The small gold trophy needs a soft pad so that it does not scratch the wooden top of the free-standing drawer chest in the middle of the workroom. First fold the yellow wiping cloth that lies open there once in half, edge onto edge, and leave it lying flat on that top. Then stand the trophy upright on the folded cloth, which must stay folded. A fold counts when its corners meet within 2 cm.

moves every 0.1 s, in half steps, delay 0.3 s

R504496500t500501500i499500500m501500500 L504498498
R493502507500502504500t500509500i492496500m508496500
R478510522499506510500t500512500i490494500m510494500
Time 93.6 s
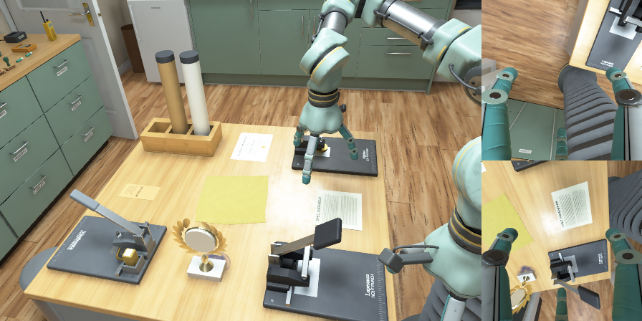C539 R534638421500600500552500415142t500418647i571541647m429541647e563564484 L558625318500600500447500585142t500582647i571459647m429459647e608566268

R456522540500510518500t500511500i491494500m509494500
R434532556500514524500t500508499i491495499m509495499
R421538569499516528500t500506500i491495500m509495500
R412542574499518532500t500505500i491495500m509495500
R410544578499522532500t500506500i490494500m510494500
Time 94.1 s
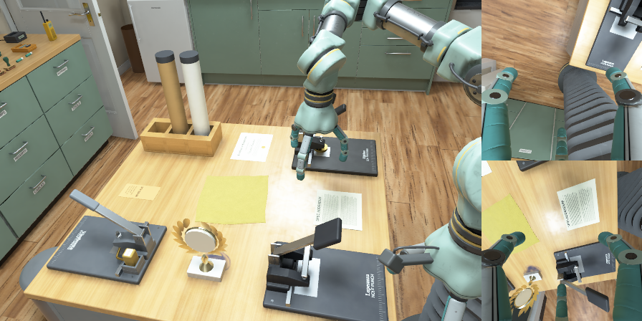C539 R527641426493600500548503413120t500432647i559534647m441534647e565569487 L558625318500600500447500585142t500582647i571459647m429459647e608566268

R410546576497526530500t500507500i490494500m510494500
R414548574495532528500t500508500i490494500m510494500
R419548570493536525500t500508500i490494500m510494500
R425546565490538521500t500508500i496497500m504498500 L502498500
R432544558488540519500t500508500i496498500m504498500
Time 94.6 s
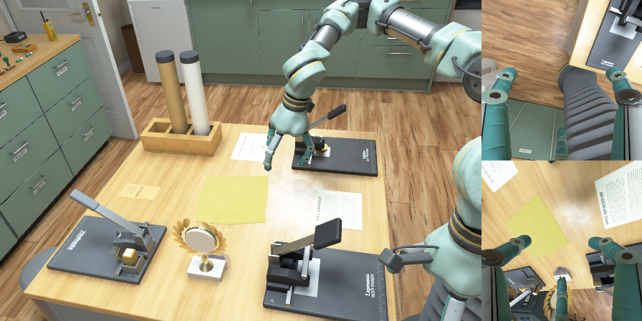C539 R509650440473596500533509406092t500442647i545526647m455526647e570574491 L558625318500600500447500585142t500582647i571459647m429459647e608566268

R439542552485542515500t500508500i497498500m503498500
R445540547485544513500t500501500i499499500m501499500
R450538541483544508500t500506499i489494498m511494498
R456536538483544506500t500504500i498499500m502499500
R458534534481544506500t500505500
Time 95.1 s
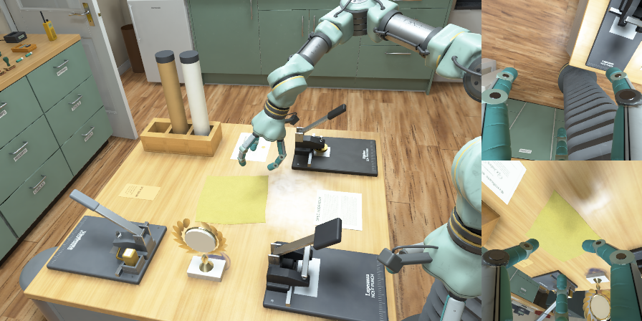C539 R494659452462593501505503400074t500453647i538522647m462522647e569580492 L558625318500600500447500585142t500582647i571459647m429459647e608566268

R463534533481544506500t500503500
R463532533480544504500m498501500
R465532533480544504500t500501500
R465530531482542504500
R467530529482540504500
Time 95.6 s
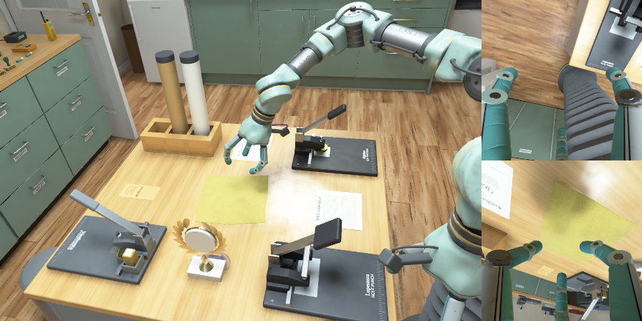C539 R485667459459591501475491404067t500458646i536520647m464521647e567588491 L558625318500600500447500585142t500582647i571459647m429459647e608566268

R471526525484536502500
R478520520488528503500
R487512513492520501500
R493504507
hold
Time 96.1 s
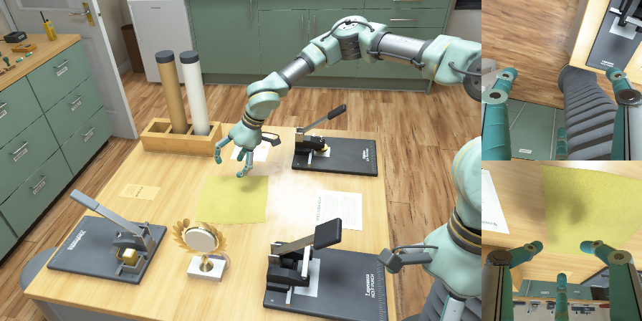C539 R478673465458591501452479415067t500458646i536521647m464521647e565595490 L558625318500600500447500585142t500582647i571459647m429459647e608566268

hold
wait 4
R506492499
R508492499
hold
hold
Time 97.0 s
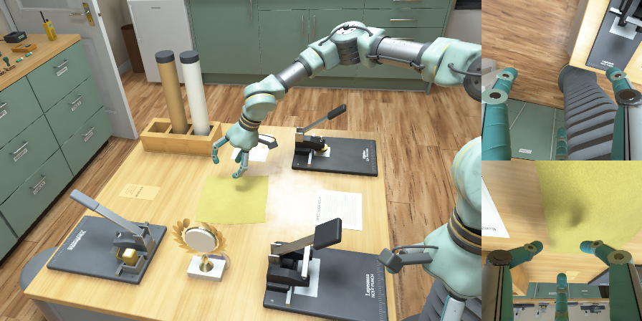C539 R477674466458591501448477418067t500458646i536521647m464521647e564597489 L558625318500600500447500585142t500582647i571459647m429459647e608566268

hold
R504496500
hold
Rt500502500i498499500m501499500
R504508498500500502500t500510500i495497500m509495500
R504522496t500511500
R504536496t500505500i495497500m504497500
R502542496498502500500t500503500i495497500m504498500
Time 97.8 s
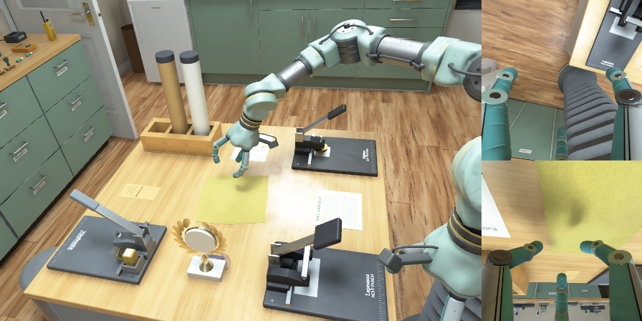C539 R477673466458591501448477418066t500459647i535520647m464521647e564596490 L558625318500600500447500585142t500582647i571459647m429459647e608566268

R502542498i497499499m502499499
R502538498t500506499i494496498m507496498
R504532498t500501500i499499500m501499500
R504526498500500502500
R504520498i501501501m498501501
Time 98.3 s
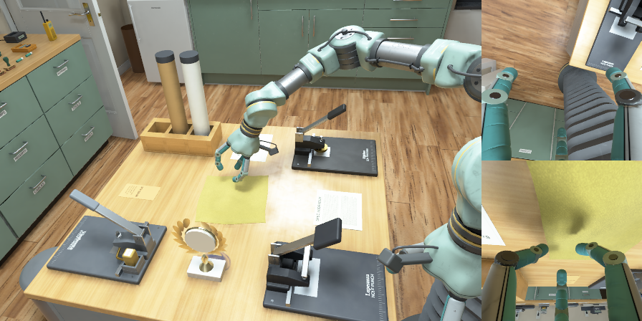C539 R477681465458591501447476418048t500469647i528516646m473516646e564602488 L558625318500600500447500585142t500582647i571459647m429459647e608566268

R504514500
R504508500
hold
hold
hold
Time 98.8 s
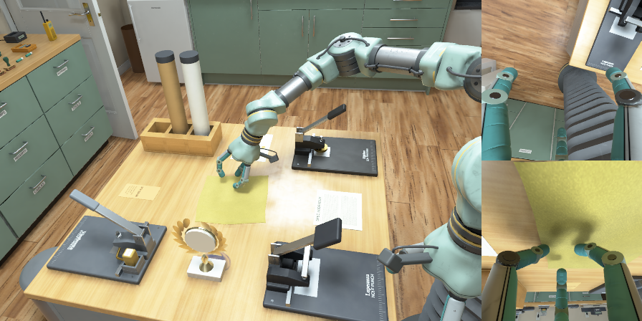C539 R477686465457590501447476418046t500469646i527516647m474515646e563604488 L558625318500600500447500585142t500582647i571459647m429459647e608566268

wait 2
R504502498
Rt500499500
R504504498t500498501
hold
R504504498
R504506498
Rt500497501
Rt500499501i499499500m501500500
R504508498t500503499i494497498m505497498
R506510499t500507498i490494497m510494497
R506510497t500511496i486492494m514492494
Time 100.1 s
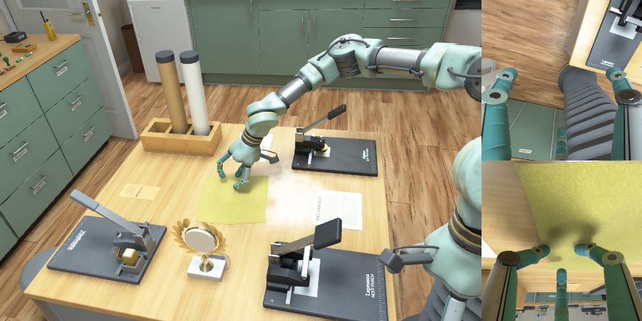C539 R477687465457590501447476418045t500471646i527516647m474515646e563605487 L558625318500600500447500585142t500582647i571459647m429459647e608566268

R506508497t500506499i492495497m508495497
R506506497t500506499i491495497m508495497
R508504497t500501501i498499500m502499500
R508504497t500504500i494497499m506497499
R508504497t500503500i495497499m505497499
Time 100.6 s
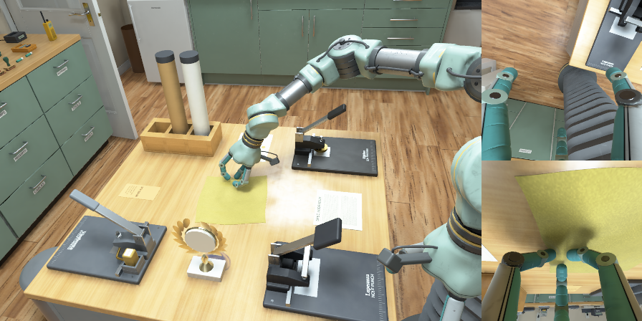C539 R477688465457590501447476418017t500483642i514508642m486508642e563605487 L558625318500600500447500585142t500582647i571459647m429459647e608566268

R508506499t500503500i495497498m506497498
Rt500502501i495497499m505497499
R508506499t500502501i496498499m504498499
Ri496498499
R508506497t500502501i495497498m504498499
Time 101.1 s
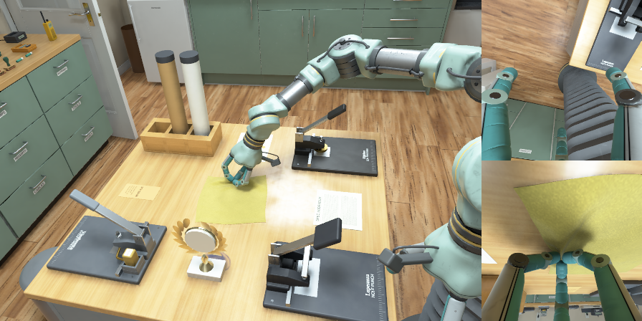C539 R478689465457590501447476418002t500490641i507505641m493504640e563605488 L558625318500600500447500585142t500582647i571459647m429459647e608566268

Rt500502500
R508508497t500502500i495496498
R508508497t500503500i494495497m504498498
R510508497
hold
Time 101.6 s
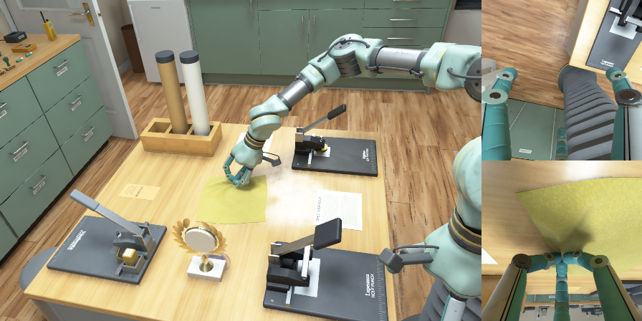C539 R479689465457590501447476418000t500491642i507505642m495503641e564605488 L558625318500600500447500585142t500582647i571459647m429459647e608566268

R508506497i493494497m505497498
Rt500503499
Ri493494496m505496497
Rt500504499m506496497
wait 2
Ri492493495
Rt500504498
R508506497t500508496i487491492m511493493
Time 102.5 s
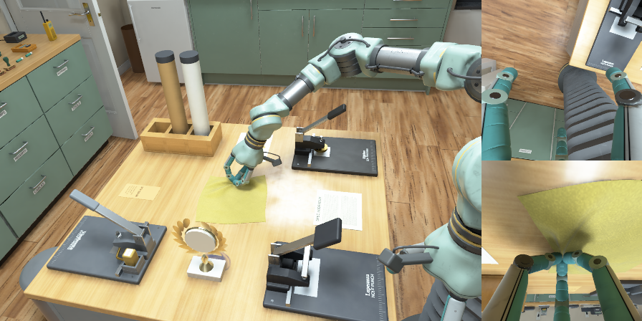C539 R479689465457590501448476418000t500493643i506506643m495503642e564605488 L558625318500600500447500585142t500582647i571459647m429459647e608566268

R508502497t500514491i480486484m518489485
R508496497t500515491m519488485
R508492497i480486484
R506488497
R505482494
R503478492t500509496i487491491m512493492
R502474484t500504499i493494496m505497497
R502472478
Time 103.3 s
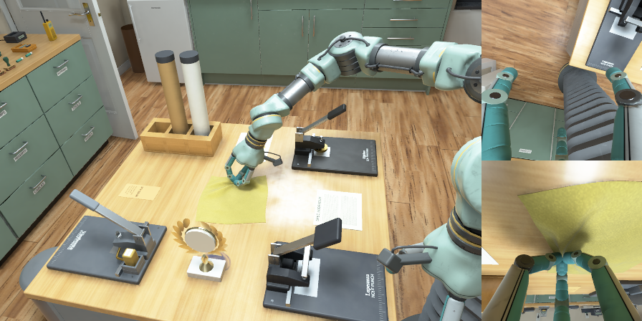C539 R480688464457590501447476418000t500493643i506505643m495503642e564603488 L558625318500600500447500585142t500582647i571459647m429459647e608566268

R503470472t500505498m506496496
R501468468i492493494
R502468462t500506497
R500468458
R501472454
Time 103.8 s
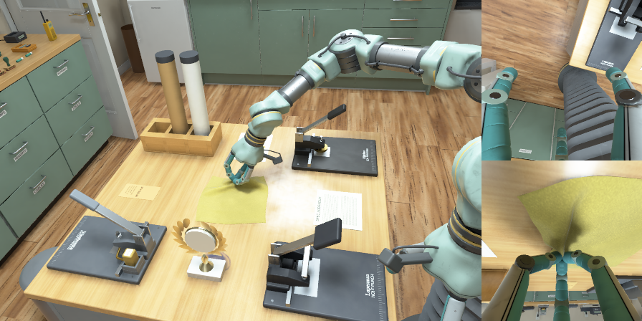C539 R479683460457590501447476418000t500492644i507506644m496502643e564602488 L558625318500600500447500585142t500582647i571459647m429459647e608566268

R499476450
R499484446
R499490444
R499496444
R499502446
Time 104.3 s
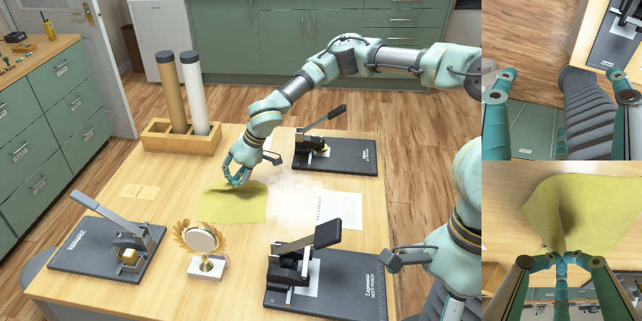C539 R479679451457590501447476418000t500492644i506506644m496502643e562605486 L558625318500600500447500585142t500582647i571459647m429459647e608566268

R499508450
R501514454
R500518460
R501520466
R501522472
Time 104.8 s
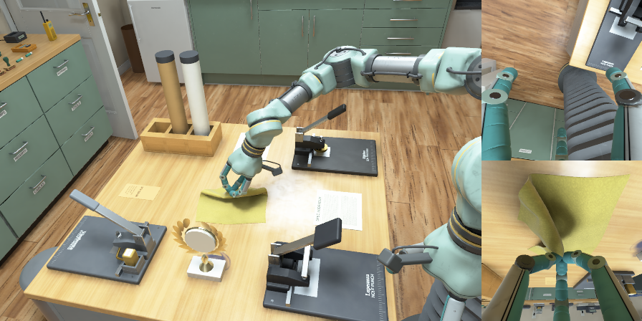C539 R478680441457590501447476418000t500492644i506506644m496502643e559612482 L558625318500600500447500585142t500582647i571459647m429459647e608566268

R502520476
R502520482
R503514486
R503508492
hold
